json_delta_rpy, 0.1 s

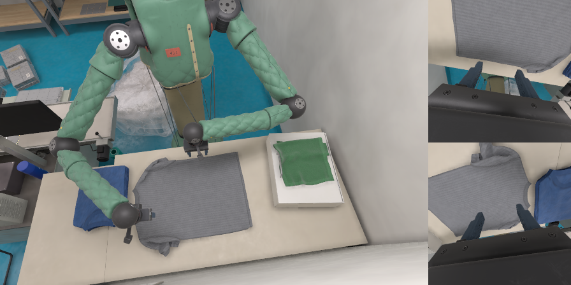R 747 -413 313, -13 4 -99, -26 -97 -1, 70. L 549 -93 312, 0 0 -100, -26 -96 0, 70. Base. Camera 1015 -157 1313, -44 14 -89, 36 93 -3

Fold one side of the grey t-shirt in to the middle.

{"right": {"position": {"x": 2.2, "y": -0.4, "z": -4.4}, "rotation": {"roll": 0.0, "pitch": -0.5, "yaw": 0.0}, "grip": 0.45}, "left": {"position": {"x": 8.7, "y": 3.4, "z": -5.0}, "grip": 0.41}}
